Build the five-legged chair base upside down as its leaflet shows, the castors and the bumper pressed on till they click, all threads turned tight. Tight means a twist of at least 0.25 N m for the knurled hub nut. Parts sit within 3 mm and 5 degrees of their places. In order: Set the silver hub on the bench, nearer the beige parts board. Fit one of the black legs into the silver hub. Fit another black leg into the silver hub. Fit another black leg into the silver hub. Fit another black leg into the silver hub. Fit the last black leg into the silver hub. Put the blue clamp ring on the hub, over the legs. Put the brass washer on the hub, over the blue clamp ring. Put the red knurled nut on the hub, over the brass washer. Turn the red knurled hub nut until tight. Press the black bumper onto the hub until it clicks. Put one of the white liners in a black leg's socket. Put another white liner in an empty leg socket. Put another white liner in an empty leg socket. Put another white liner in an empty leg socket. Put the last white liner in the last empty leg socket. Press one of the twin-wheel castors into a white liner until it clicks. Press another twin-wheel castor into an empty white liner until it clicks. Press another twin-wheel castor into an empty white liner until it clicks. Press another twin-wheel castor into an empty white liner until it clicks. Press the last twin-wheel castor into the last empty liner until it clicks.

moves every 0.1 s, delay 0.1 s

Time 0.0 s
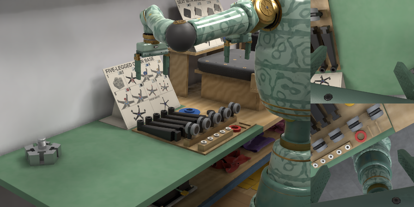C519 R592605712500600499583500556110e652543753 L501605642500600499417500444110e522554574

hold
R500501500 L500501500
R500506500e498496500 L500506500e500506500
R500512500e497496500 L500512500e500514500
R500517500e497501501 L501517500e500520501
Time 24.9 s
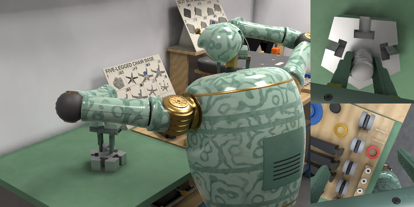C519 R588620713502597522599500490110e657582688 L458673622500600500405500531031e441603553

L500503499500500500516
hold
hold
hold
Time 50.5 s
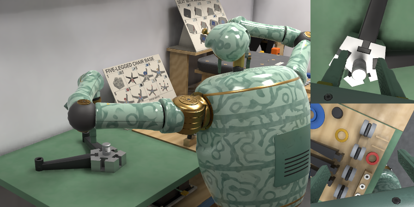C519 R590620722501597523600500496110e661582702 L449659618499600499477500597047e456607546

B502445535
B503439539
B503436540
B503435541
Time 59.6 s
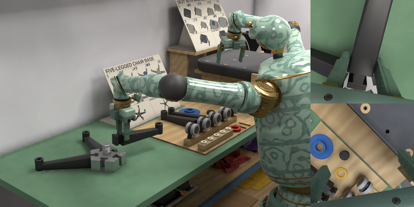C519 R594620770493597521595500531110e667582775 L472666636501600500567499426039e518597582

hold
hold
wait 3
L501499501
L501499501501499500500
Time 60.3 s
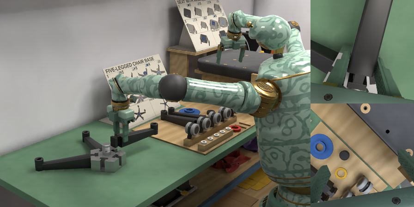C519 R594621770493597521595500531110e667582775 L471667636500600500570500428039e518597582

hold
hold
L502501499500500499500
L502504499e499506499
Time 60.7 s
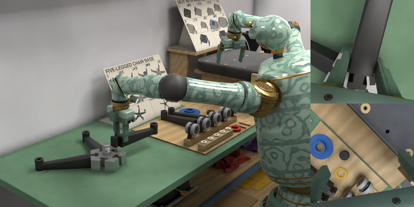C519 R594621770493597521595500531110e667582775 L471667636500600501570500429039e518597582

L502505499e499507498
L501504500500499500500e499507499
L501503500
L500503499
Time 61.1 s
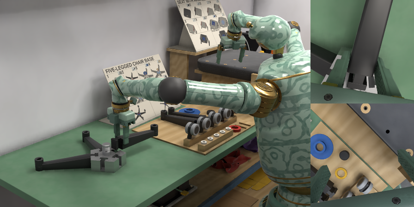C519 R594620770493597521595500531110e667582775 L472669636501600500571499429039e517600581

L499504498
L499503498
L500503499
L501503500
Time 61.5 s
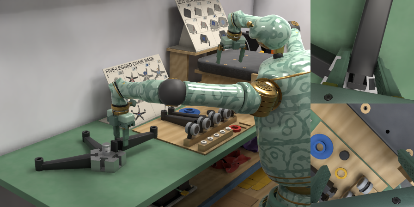C519 R594621770493597521595500531110e667582775 L471671636501600500571499429039e517601581

L501502500
hold
hold
hold
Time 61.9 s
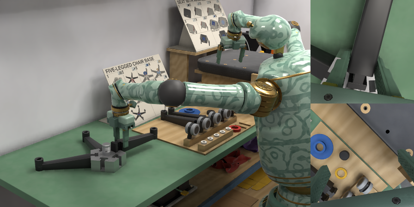C519 R594621770493597521595500531110e667582775 L471672636501600500571500429039e517601581

L501504500
L501510500
L501514499
L500514499
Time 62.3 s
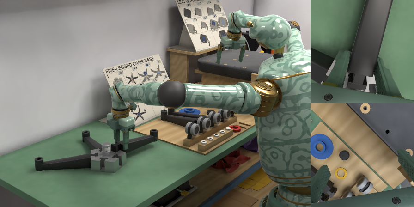C519 R594621770493597521595500531110e667582775 L471676636501600500571500429039e517603582

L501512500
L501508500
L501505500
L501503500
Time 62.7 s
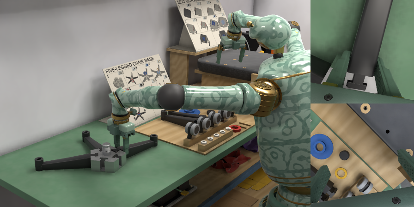C519 R594621770493597521595500531110e667582775 L471681636501600500571499429039e517605582

hold
hold
L500500499500500500510
L500500499500500500508
hold
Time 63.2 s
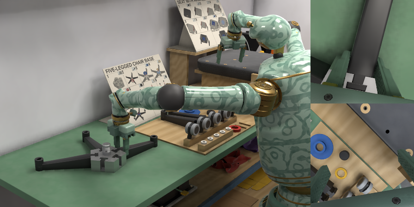C519 R594621770493597521595500531110e667582775 L471681636501600500571499429049e516605582

hold
L501497500
L501487500
L501474500
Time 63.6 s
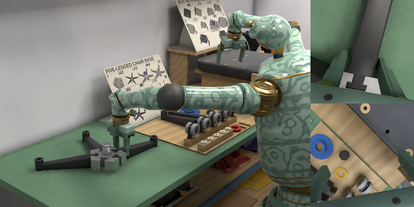C519 R594621770493597521595500531110e667582775 L471681636501600500571499429047e517604582

L501464500500501500500
L503460502500505500500
L513462512500521500500
L523468522500538500500
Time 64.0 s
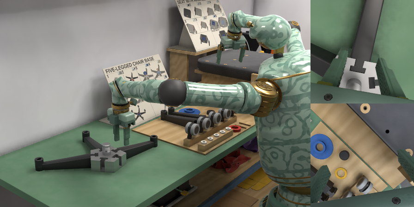C519 R594621770493597521595500531110e667582775 L472665636500600500566500425047e518598581

L530481528500549500500
L533493531499555500500e498498510
L533499532499557500500e496502515
L533499532500557500500e496503515
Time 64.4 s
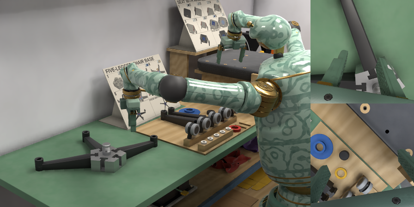C519 R594621769493597521595500531110e667582775 L485659649500600500498500400047e517597585

L533499531500555500500
L534500532500556500500
L533500532500556500500
L534500531500557500500
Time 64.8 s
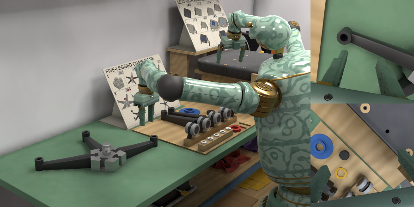C519 R594621770493597521595500531110e667582775 L499659662500600499424500435047e515600593

L533499531500556500500
L533499532500556500500
L533500531500555500500
L534500531500556500500
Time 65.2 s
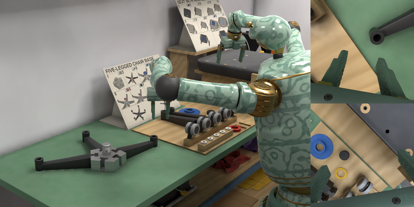C519 R594621770493597521595500531110e667582775 L513659676500600500401500512047e514604605

L533500531500556500500
L533500532500556499500
L533500532500556499500
L533500531501556500500
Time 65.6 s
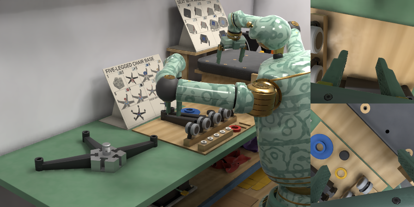C519 R594621770493597521595500531110e667582775 L527659689501600499442501582047e516609620

L533500531501556500500
L533500531501556500500
L532500529500553500500
L529501526500548501500e518518533
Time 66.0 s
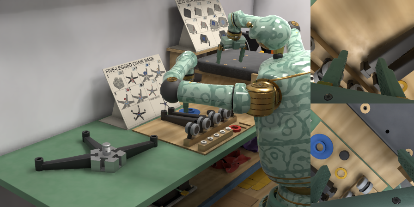C519 R594621770493597521595500531110e667582775 L541659703501600500522500598047e522616636

L521505519501535500500
L514508512501522500500
L506506506501511500500
hold
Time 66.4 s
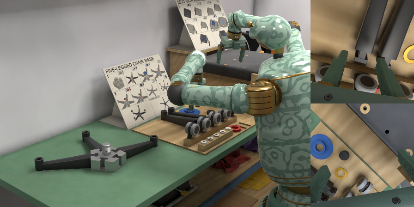C519 R594621770493597521595500531110e667582775 L549661710500600500563500577047e527622643

hold
hold
hold
L500507501500500501500
L499514502
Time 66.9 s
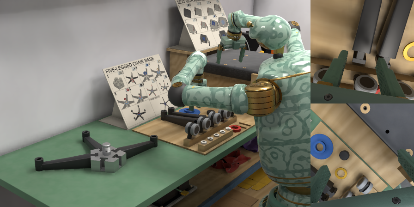C519 R594621770493597521595500531110e667582775 L549661711501600500564499577047e527623643

L499518501
L499518500
L500519499
L500519499
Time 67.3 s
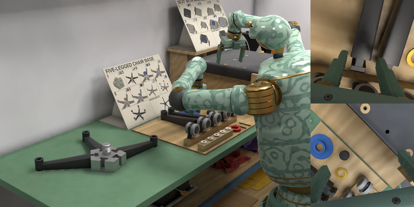C519 R594621770493597521595500531110e667582775 L549669711500600500564500577047e528629643

L500519499
L500517500
L500513500
L501509500
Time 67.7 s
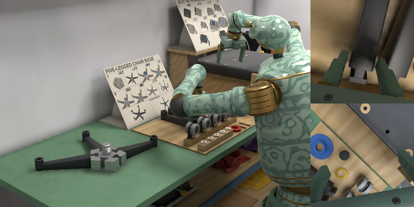C519 R594621770493597521595500531110e667582775 L549677711500600500564500577047e529634642

hold
hold
L500499499
hold
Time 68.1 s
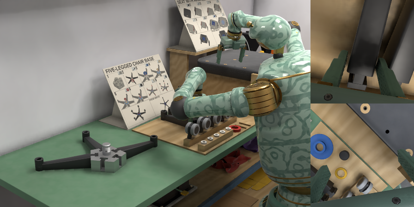C519 R594621770493597521595500531110e667582775 L549679711500600500564500577047e529635642

hold
hold
L500500500500500500460
L500500500500500500460
L501499500500500500461
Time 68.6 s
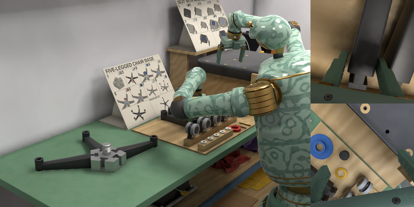C519 R594621770493597521595500531110e667582775 L549679711500600500564500577039e529635642

hold
L501493499
L500480499
L498464497500498501500
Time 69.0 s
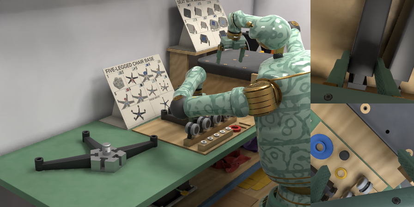C519 R594621770493597521595500531110e667582775 L549675711500600500564500577039e528633642

L495450493500496501500
L488446485500492500500e486459489
L481449477500487500500
L473457468500482500500
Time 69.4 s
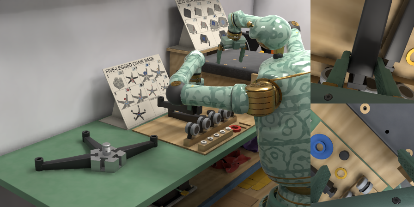C519 R594621770493597521595500531110e667582775 L544655705500600500554500584039e523616638

L468467461500479500500
L464478457500477500500
L461486455500475500500
L461493454500475500500
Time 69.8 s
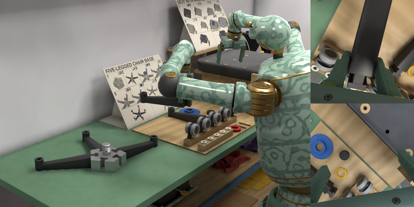C519 R594621770493597521595500531110e667582775 L529645688500600500524500597039e516606618

L460496453500474501500
L460498453500474501500e497500452
L460499452500474500500
L460499452500474500500
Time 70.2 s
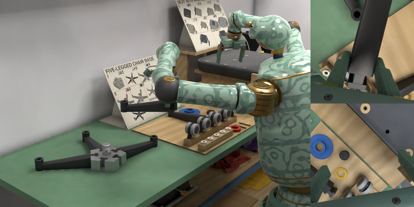C519 R594620770493597521595500531110e667582775 L511644668500600501486499599039e514605597

L461499453499474500500
L460499453499474501500
L460499453499474501500
L460499453500474501500
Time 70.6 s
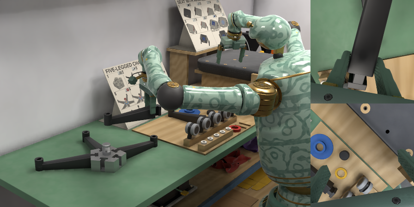C519 R594621770493597521595500531110e667582775 L494644649500600500450500586039e517605581

L460499453500474501500
L461499453500475501500
L461500453499475501500
L461502454499474500500
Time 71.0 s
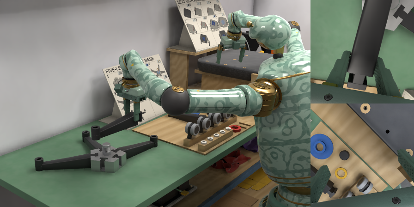C519 R594620770493597521595500531110e667582775 L477644629500600500421500562039e520605572

L461506454499474501500
L462514455500475501500
L465523459500477501500
L470531466499481501500
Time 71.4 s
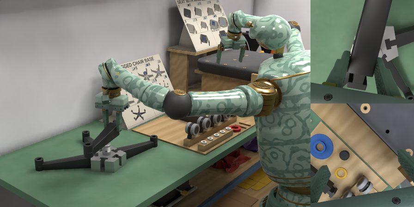C519 R594620770493597521595500531110e667582775 L461650610501600501404501529039e520608570

L480536477499487501500
L489534487499493501500
L495526494499497501500
L498516498
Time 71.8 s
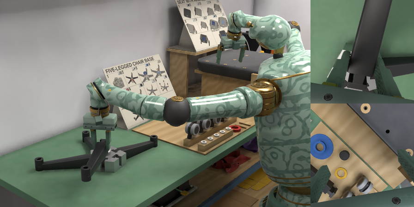C519 R594620770493597521595500531110e667582775 L455664603500600500401500516039e520614571

L500506500499500501500
hold
hold
hold
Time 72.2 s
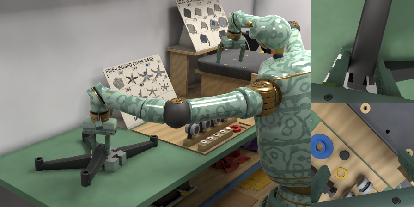C519 R594620770493597521595500531110e667582775 L455666603500600500401500516039e520614571

L500503501499500500500
L500506502499500499500
L500506502
L500504501499501500500
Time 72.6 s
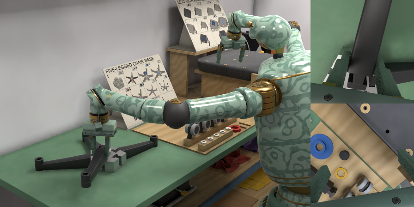C519 R594621770493597521595500531110e667582775 L455669604501600499401501516039e520615572

L500503501
L501503501
L501503501
L501503500
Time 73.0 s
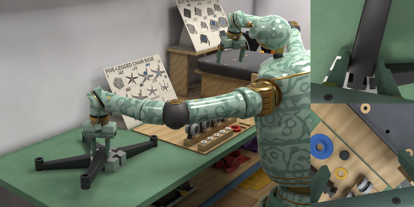C519 R594621770493597521595500531110e667582775 L455671605501600498401501517039e519616572

L500503500
L500503500
L501502500
hold
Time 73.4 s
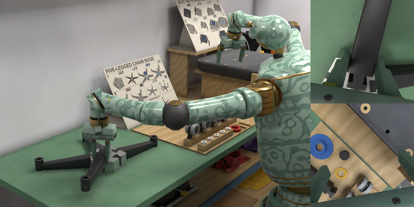C519 R594621770493597521595500531110e667582775 L455672605501600498401501517039e519617572

hold
L500504500
L500510500
L501513500
